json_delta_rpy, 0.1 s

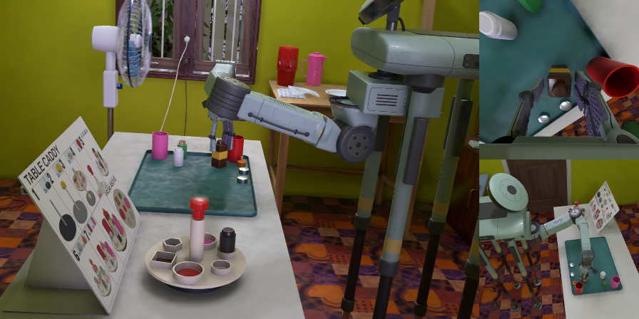R 571 -298 880, 0 0 -100, -70 -72 0, 54. Base. Camera 606 1415 1401, -6 -95 -31, -100 4 7

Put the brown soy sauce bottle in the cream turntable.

{"arm": {"grip": 0.12}}
